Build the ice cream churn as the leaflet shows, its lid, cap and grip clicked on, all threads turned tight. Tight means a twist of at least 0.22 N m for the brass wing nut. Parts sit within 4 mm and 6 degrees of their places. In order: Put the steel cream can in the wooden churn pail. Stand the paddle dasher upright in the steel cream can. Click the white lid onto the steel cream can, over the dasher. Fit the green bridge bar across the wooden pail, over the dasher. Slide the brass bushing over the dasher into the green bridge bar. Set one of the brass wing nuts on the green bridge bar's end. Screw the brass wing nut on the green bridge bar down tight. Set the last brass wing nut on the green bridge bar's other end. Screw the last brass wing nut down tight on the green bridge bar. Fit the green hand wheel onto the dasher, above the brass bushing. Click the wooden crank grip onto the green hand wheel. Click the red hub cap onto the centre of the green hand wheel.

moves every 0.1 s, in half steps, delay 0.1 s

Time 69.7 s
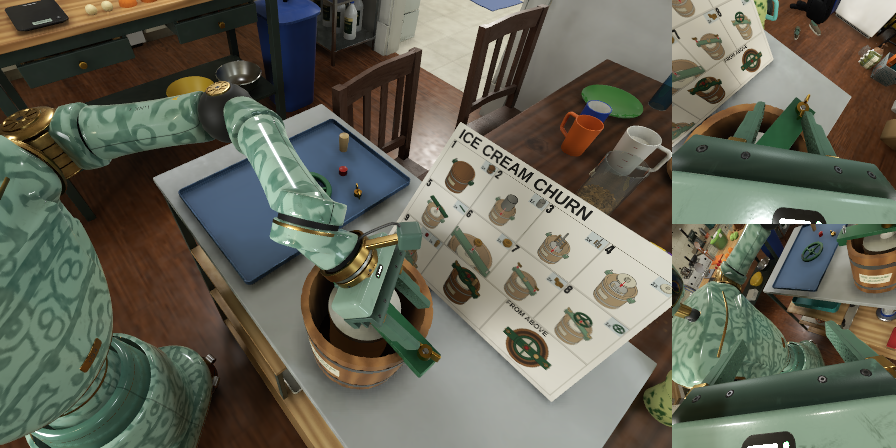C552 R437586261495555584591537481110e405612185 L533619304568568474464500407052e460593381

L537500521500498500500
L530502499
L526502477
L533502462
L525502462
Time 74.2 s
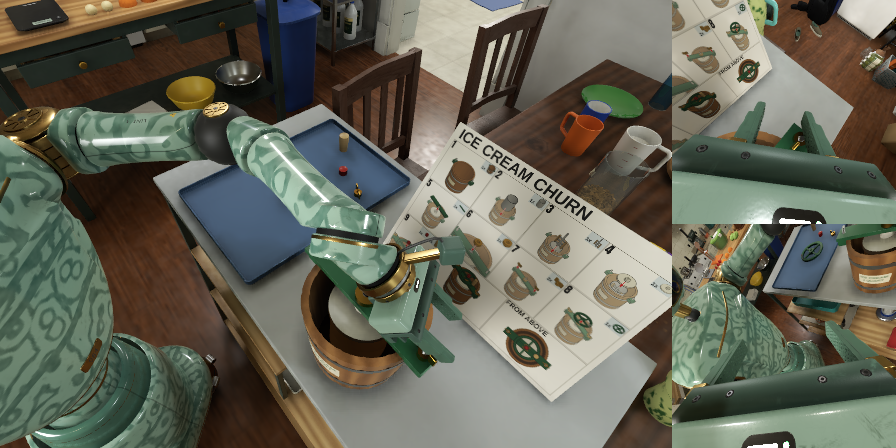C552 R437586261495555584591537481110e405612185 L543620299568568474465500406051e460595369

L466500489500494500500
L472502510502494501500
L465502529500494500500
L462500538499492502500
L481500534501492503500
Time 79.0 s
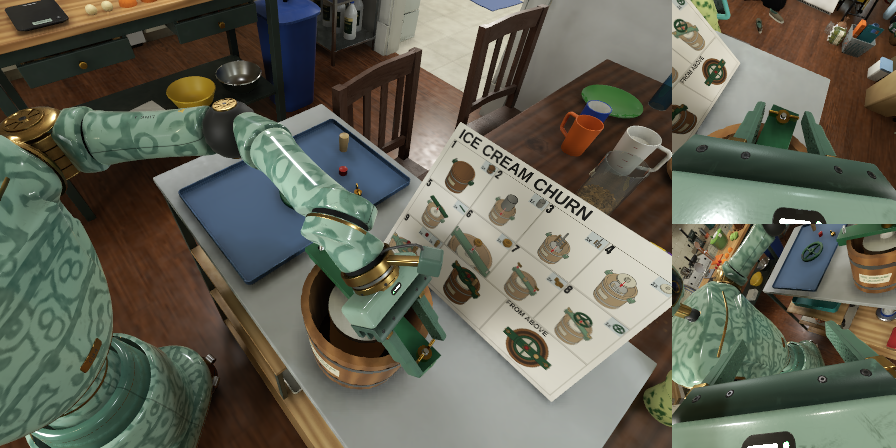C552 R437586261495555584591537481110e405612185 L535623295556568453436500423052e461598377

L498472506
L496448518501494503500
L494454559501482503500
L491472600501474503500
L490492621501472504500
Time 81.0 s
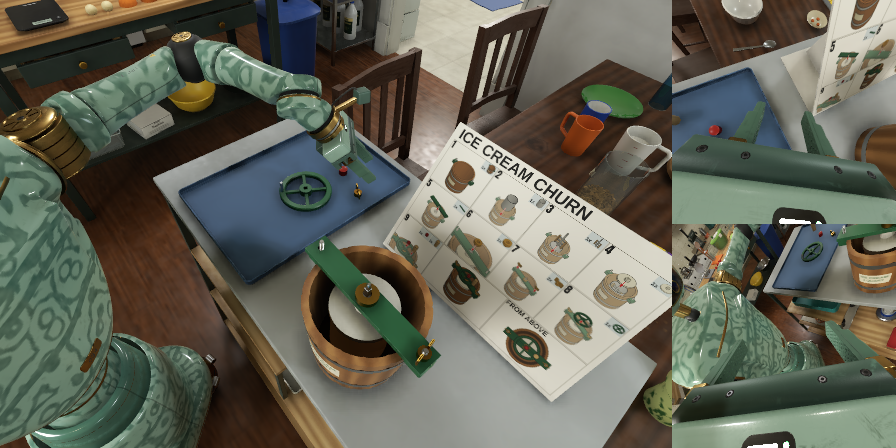C552 R437586261495555584591537481110e405612185 L523637399565576503506499400052e428602438

L492580544502488501500
L495566522502494501500
L498536508e500504500
L498510499
L499498497
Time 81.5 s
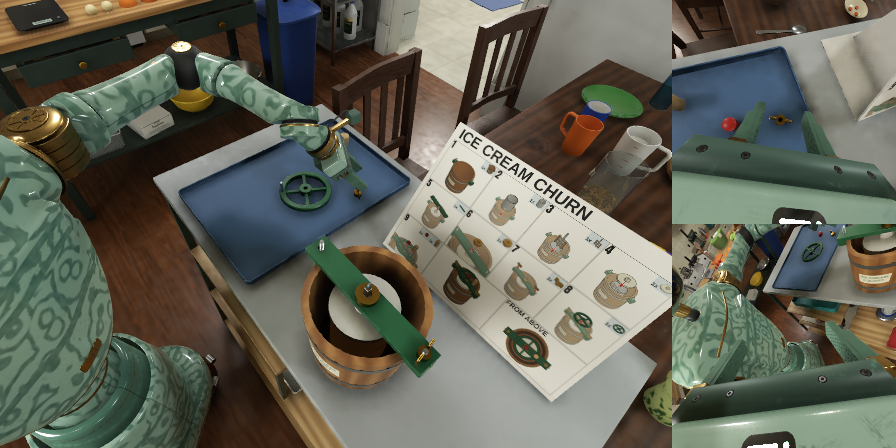C552 R437586261495555584591537481110e405612185 L522656410563577510516500401052e425608441

hold
L500504500
L498526499
L498550499
L500550500
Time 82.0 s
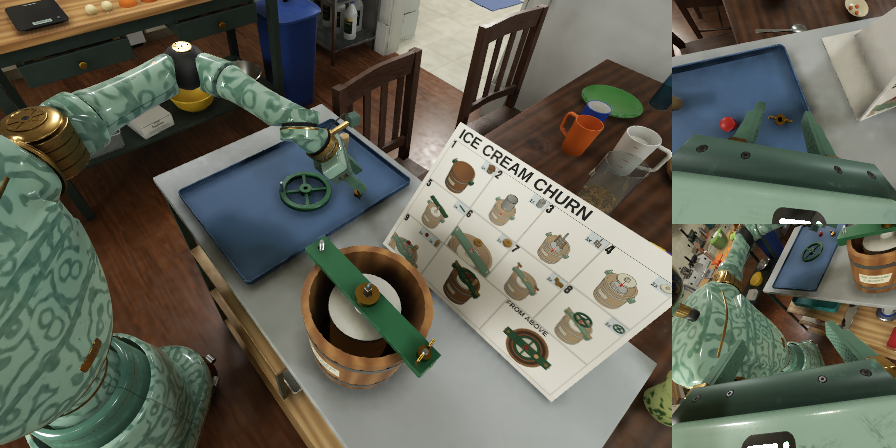C552 R437586261495555584591537481110e405612185 L522657410563577510516500401052e425608441

L498536499
L498518499
hold
hold
L498498499500500500460
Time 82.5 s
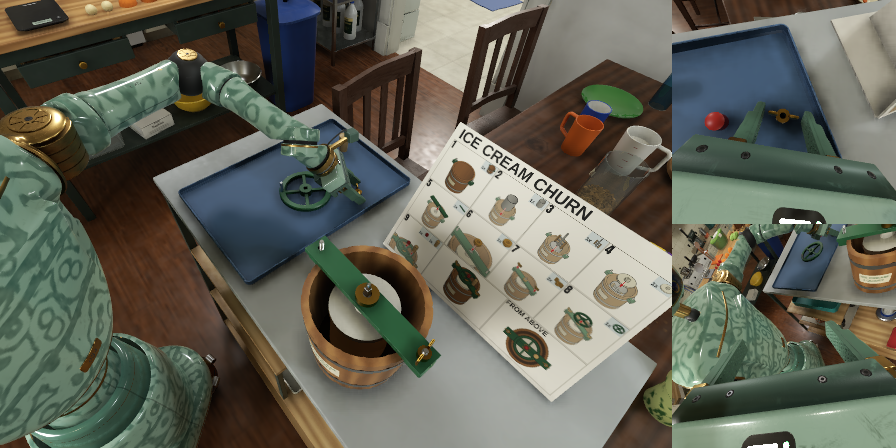C552 R437586261495555584591537481110e405612185 L522667410563577510516500401052e426611440

L498498499500500500460
L499500502500500500461
hold
hold
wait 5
L500470500
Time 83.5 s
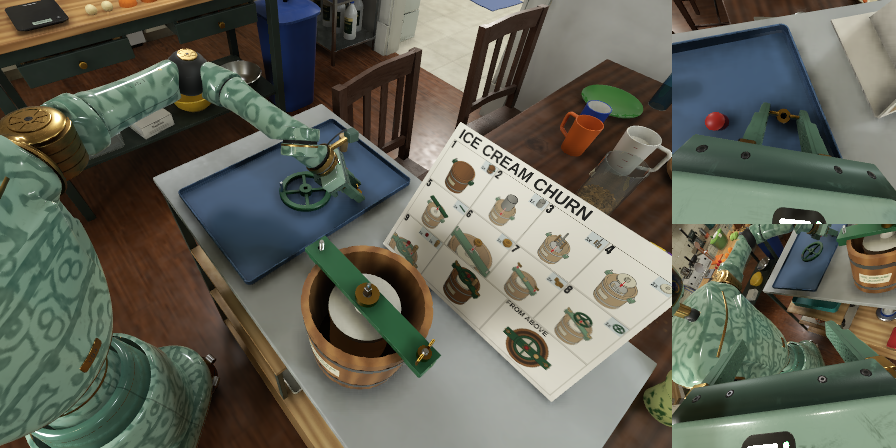C552 R437586261495555584591537481110e405612185 L522667410563577510516500401039e426611440

L499438497
L495416490500504500500
L492406479500508500500
L490406465500510500500
L488412454500512500500e506470496
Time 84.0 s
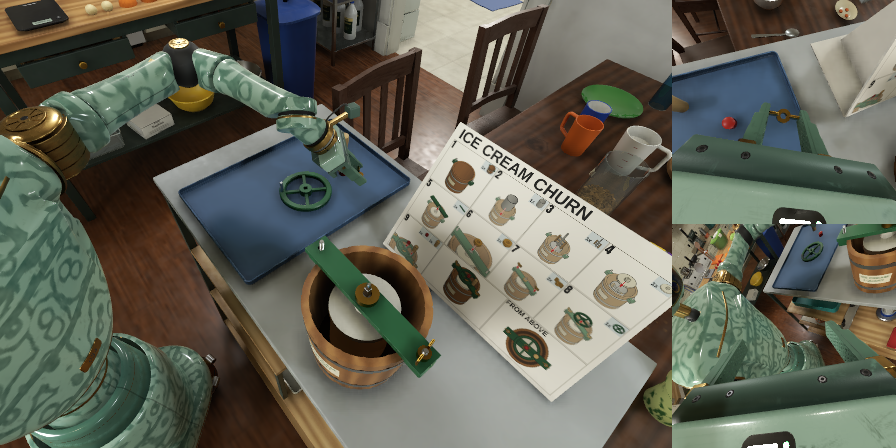C552 R437586261495555584591537481110e405612185 L521650407564577508513500401039e424606441

L483420442500514500500e509466492
L480428432500514500500
L476436425500514500500
L475442421500516500500
L474446418500516500500
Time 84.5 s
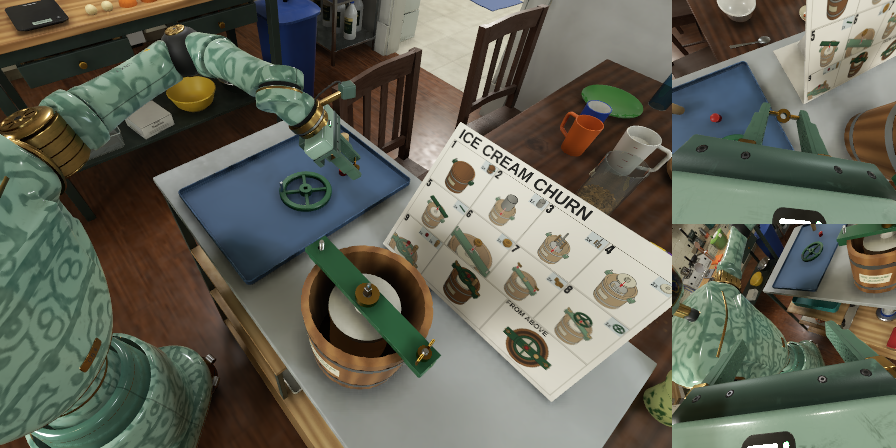C552 R437586261495555584591537481110e405612185 L515628388564577499499500400039e428598438

L473452415500518500500
L471456413500518500500
L470460410499518502500
L470466406497518501500
L470472406498518499500e528472459
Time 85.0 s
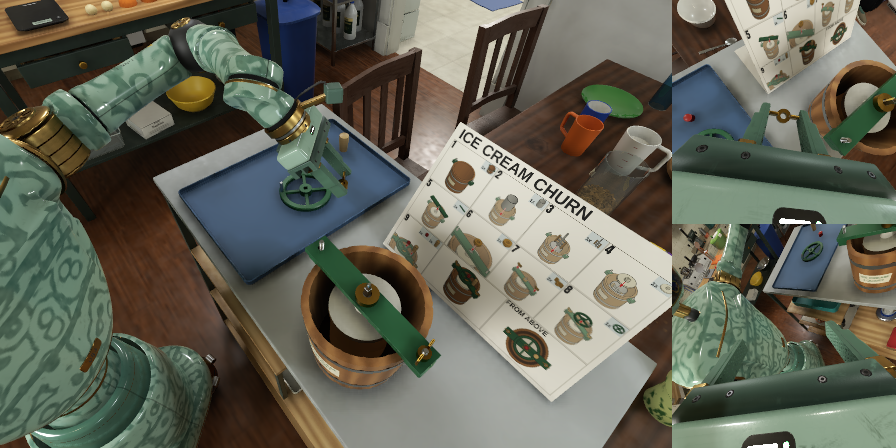C552 R437586261495555584591537481110e405612185 L508615364563577489482500402039e435591431

L468482405500520500500
L469492408500522500500
L475512429500518500500
L483528455498512499500
L490522478498506499500
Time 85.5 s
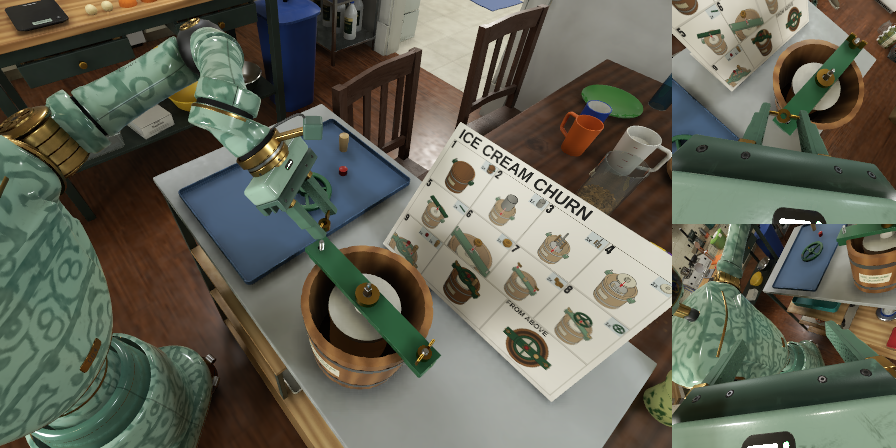C552 R437587261495555584591537481110e405612185 L500615341560577478465501406039e444587420

hold
hold
hold
hold
hold
L500512500
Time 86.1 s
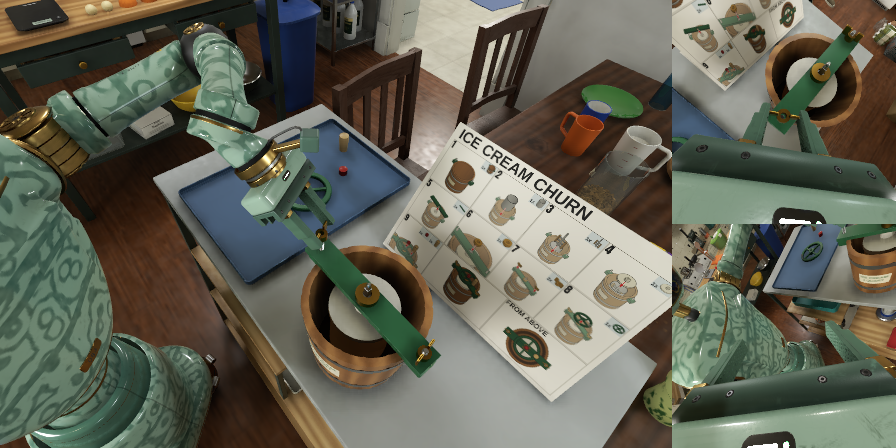C552 R437586261495555584591537481110e405612185 L500617339560577477464500407039e445588419

L500526500
L499528502
L497524501
hold
L497504501
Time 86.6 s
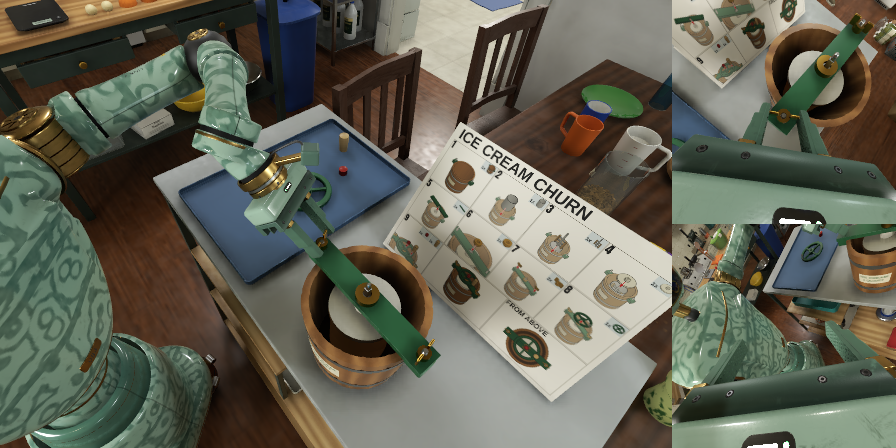C552 R437586261495555584591537481110e405612185 L500622339560577477463500407039e445591420

hold
hold
L500498500500500500500
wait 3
L499500502500500500513
hold
hold
L498498499
L505496497
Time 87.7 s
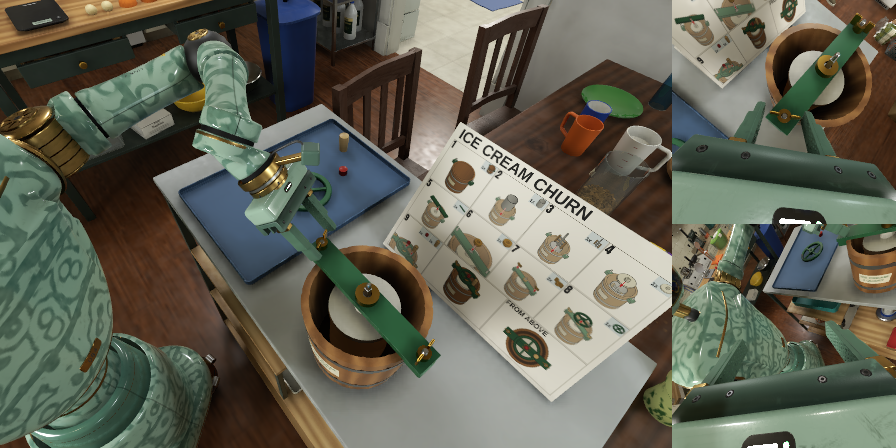C552 R437586261495555584591537481110e405612185 L500622339560577477464500407052e445591420

L521490492
L529488495
L515490511
L497494522
L482496522
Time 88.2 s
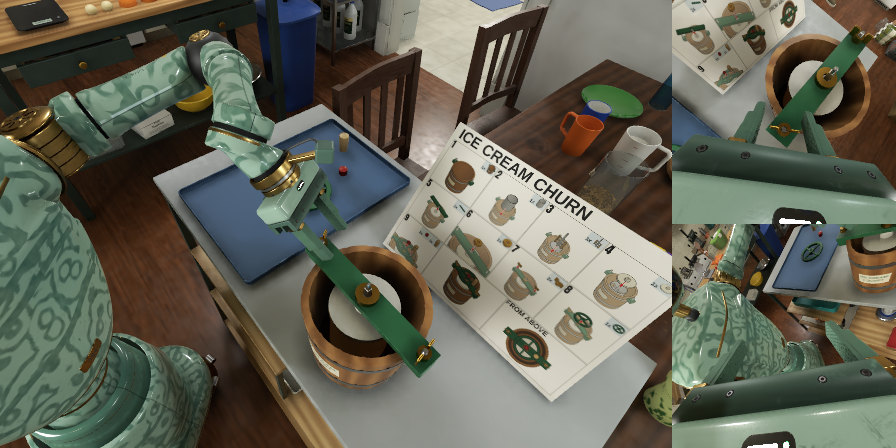C552 R437587261495555584591537481110e405612185 L504620339560577477463500407052e446591418

L470498522
L462500532
L467500536
L492498531
L517500525
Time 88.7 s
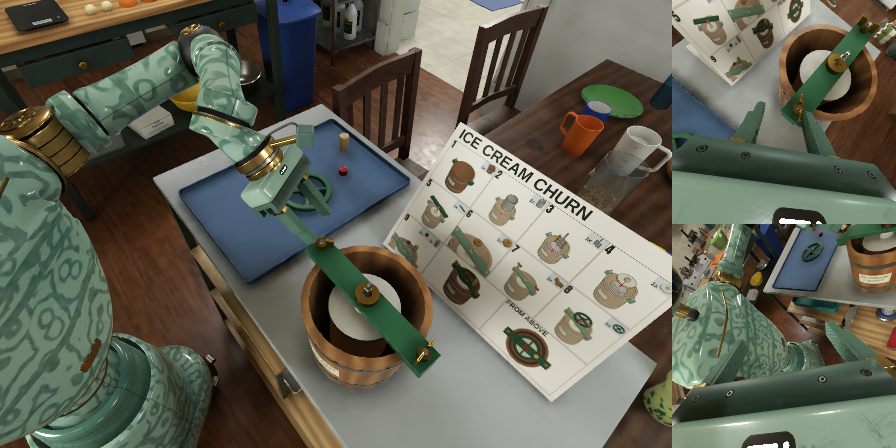C552 R437586261495555584591537481110e405612185 L497620346560576477464500407052e440592426

L533500528
L537502522
L530504504
L527504481
L534504465
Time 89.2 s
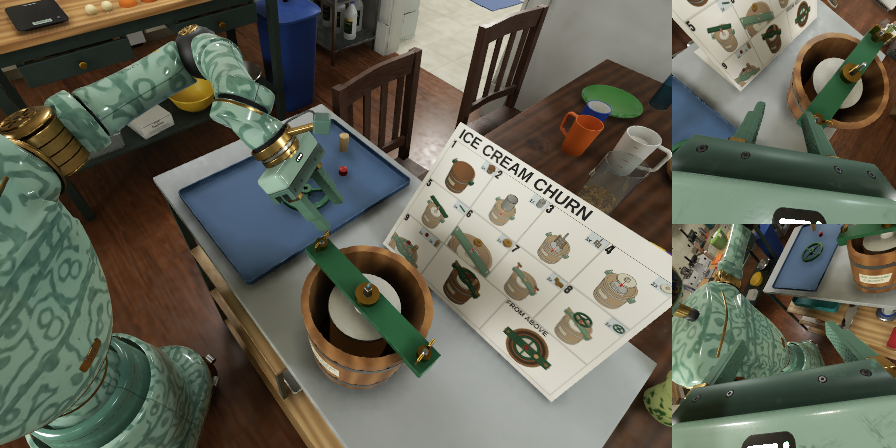C552 R437586261495555584591537481110e405612185 L504620351560577476463500407052e439593427

L530504459
L507502466
L480498477
L466498476
L467498479
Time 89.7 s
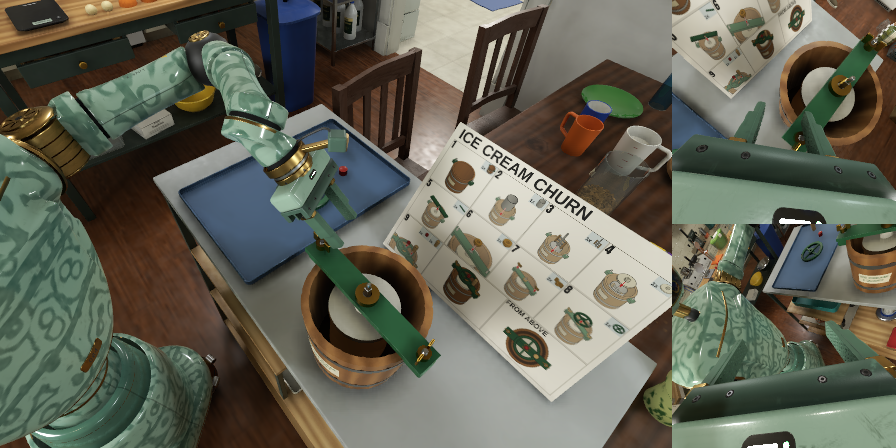C552 R437587261495555584591537481110e405612185 L508620344560577477464500407051e445592420

L481500488
hold
L496500499
hold
L493500502
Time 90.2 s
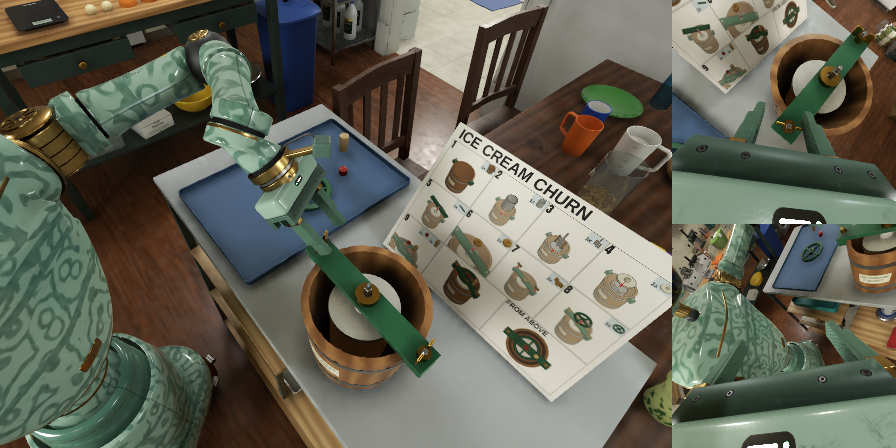C552 R437586261495555584591537481110e405612185 L504620340560577477464500407051e445592419

L484500510
L475500519
L466500533
L469498538
L494498532
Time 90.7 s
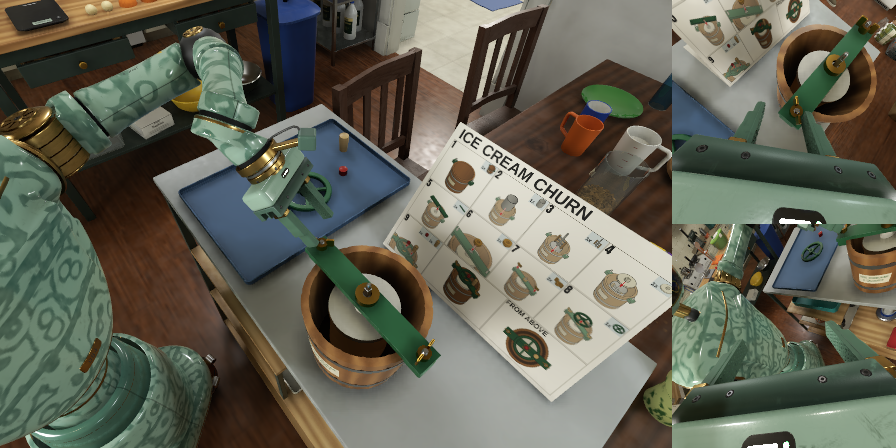C552 R437586261495555584591537481110e405612185 L499620344560577477464500407052e442592424

L517500525
L534500526
L537502522
L530502504e507496492
L527502481e518490478
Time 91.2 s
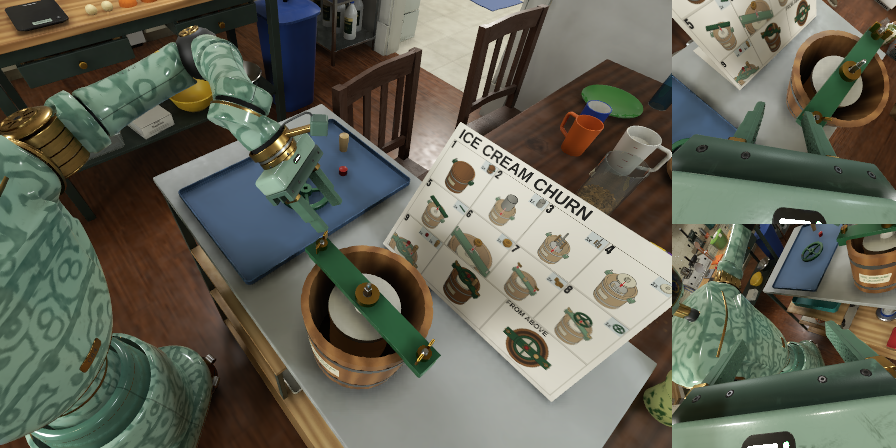C552 R437586261495555584591537481110e405612185 L503620351559577476463499407052e439594428

L534502465
L529504461
L508502469
L481498475
L464496474
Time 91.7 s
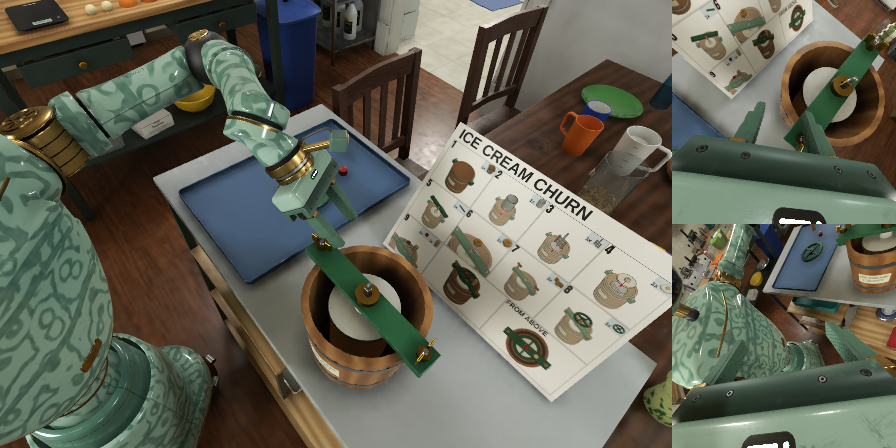C552 R438587261495555584591537481110e405612185 L509621344559577477463500407051e444592421

L461498479
L470500496
L471500518
L466500535
L469500538
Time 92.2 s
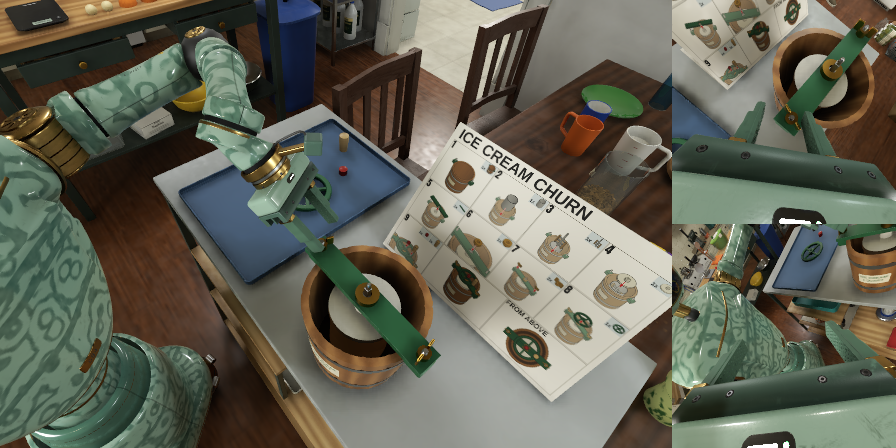C552 R437587261495555584591537481110e405612185 L500621343560577477464500407052e443591422

L494498532
L519498525
L533500528
L537502522
L530504504
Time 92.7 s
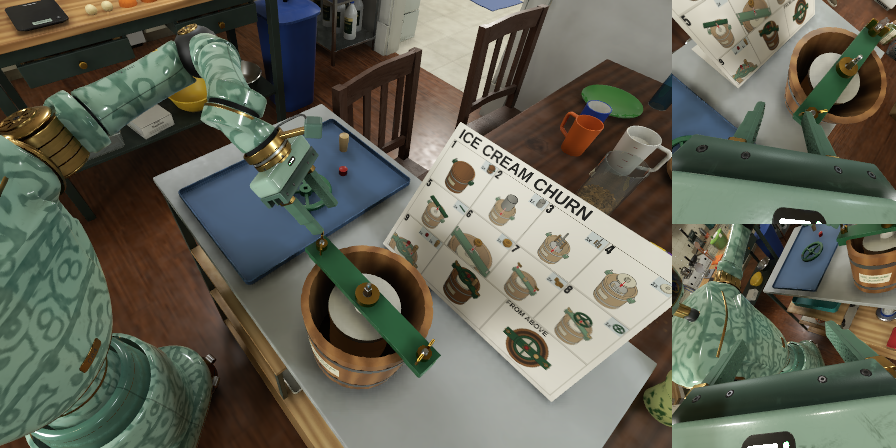C552 R437586261495555584591537481110e405612185 L501620351560577476463500407052e439593428

L527502481
L534504465
L530504459
L508504469
L480498477
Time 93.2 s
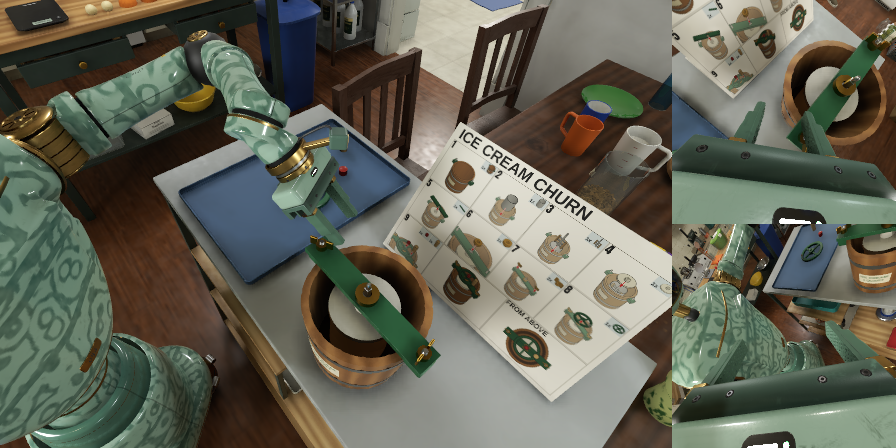C552 R437587261495555584591537481110e405612185 L509621345559577477463500407051e444593422

L464498474500496500500
L461498477500494500500
L468500496500494500500
L471500518500494500500
L464500534500494500500
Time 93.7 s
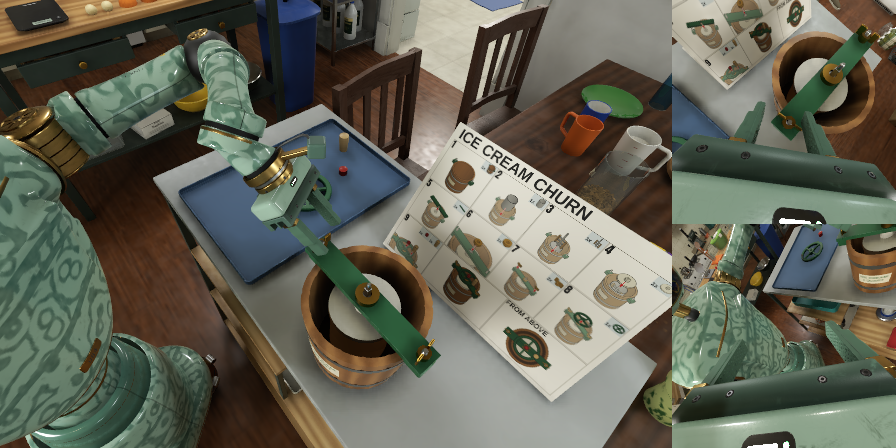C552 R437587261495555584591537481110e405612185 L501621341561577479468500405052e445591420

L465500537500494500500
L490498530500494500500
L515498526501494503500
L528500530501492503500
L531502527500492500500
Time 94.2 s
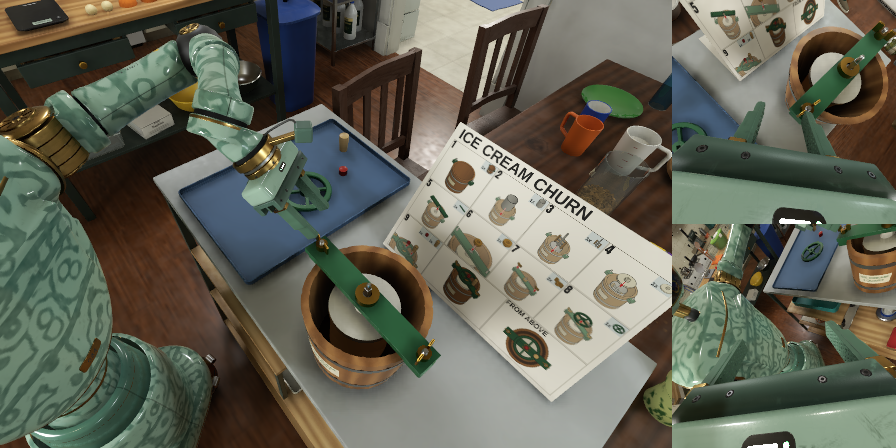C552 R437586261495555584591537481110e405612185 L498621349561577482473500404052e440592426

L527502507501494498500e504492493
L526502485501494498500e516486476
L535502471502492501500e528494465
L533504469502492501500e530494459
L511504472500492500500
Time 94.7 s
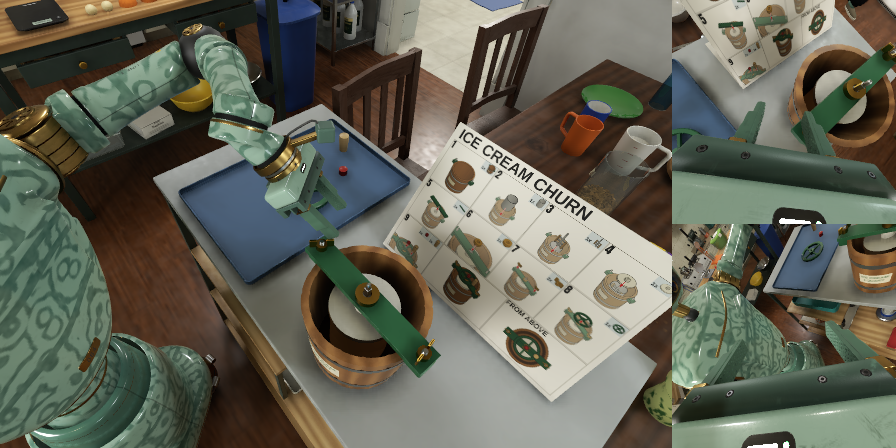C552 R437587261495555584591537481110e405612185 L507621348562577487480500402051e443590422

L485498474501494498500
L469498473501494498500
L470498469500494500500
L483502469
L489506475
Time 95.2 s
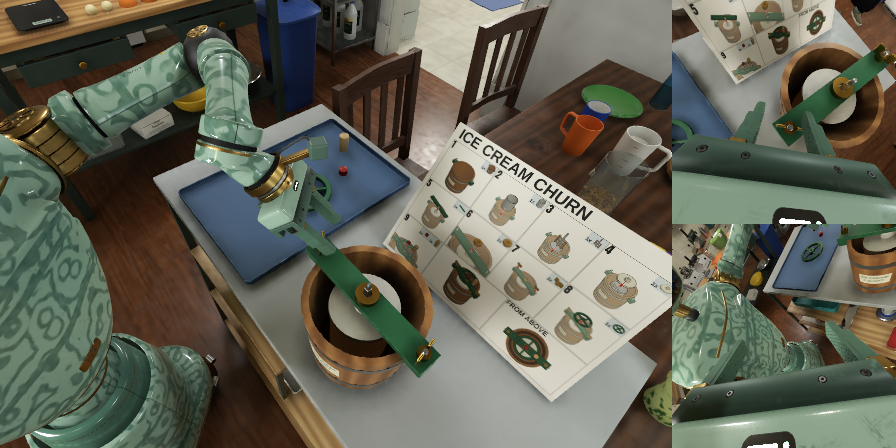C552 R437586261495555584591537481110e405612185 L503621341564577491486500401051e447588415

L483512493
L480510502
L488504505
hold
hold
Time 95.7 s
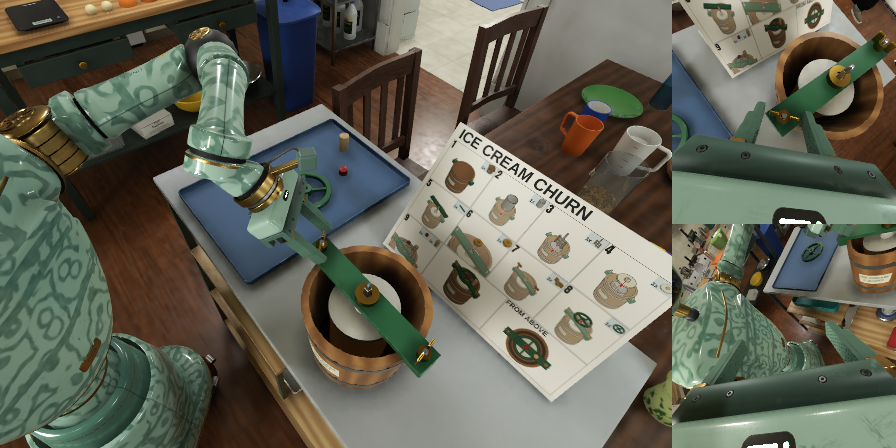C552 R437586261495555584591537481110e405612185 L500623339563577491486500401052e448588414

L498500499500500500460
L497500501500500500460
L499500502500500500460
hold
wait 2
L498498499500516500500
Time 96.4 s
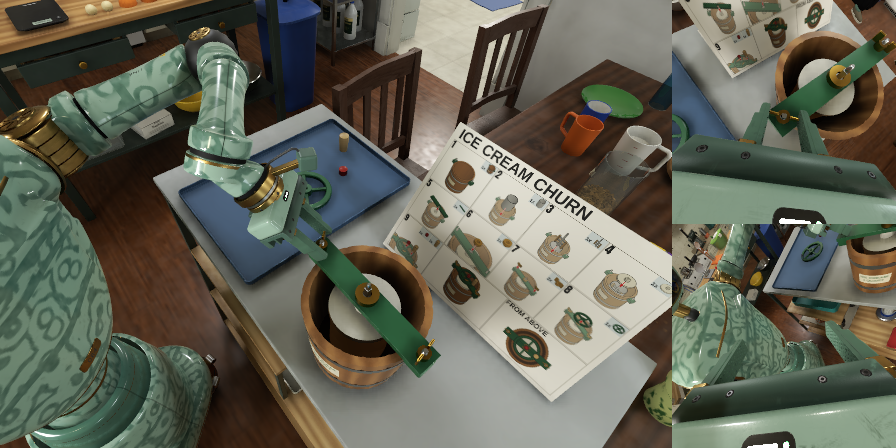C552 R437586261495555584591537481110e405612185 L500623339563577491486500401039e448588414

L498500499500532500500
L498500499500536500500
L498500499500536500500
L498500499500538500500
L498500499499538502500
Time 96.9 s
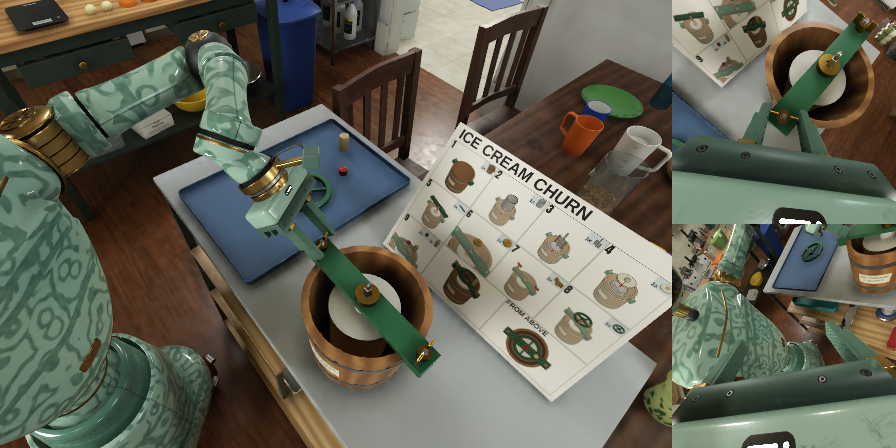C552 R437586261495555584591537481110e405612185 L500623339559577475461500408039e445592420

L496500499499538502500
L496500499498536499500
L498500499498524499500
hold
hold
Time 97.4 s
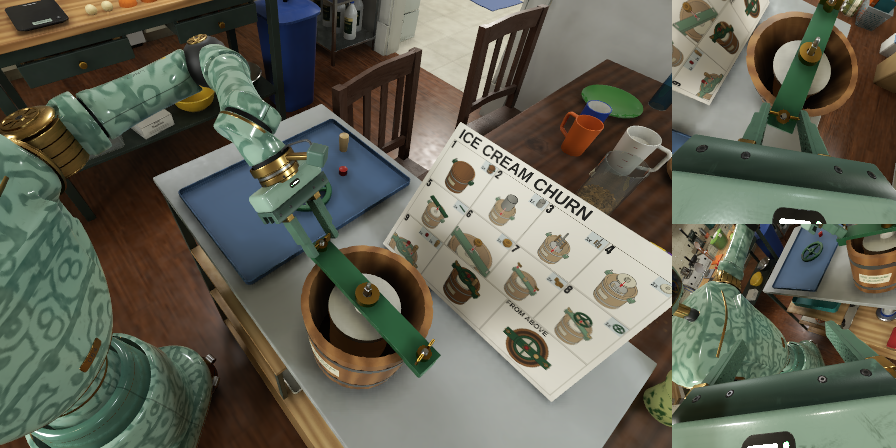C552 R437586261495555584591537481110e405612185 L500623338550576459437500423039e442596425

hold
L498500499500504500513
hold
hold
hold
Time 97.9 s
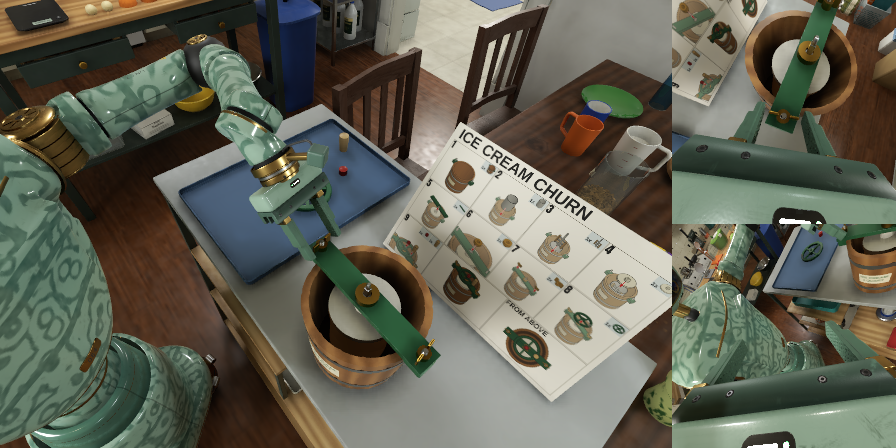C552 R437586261495555584591537481110e405612185 L500624338549576458436500423052e442596425

L498494499500502500500
L499472504502504501500
L497450510504510501500
L492456531506528502500
L488476555510546501490
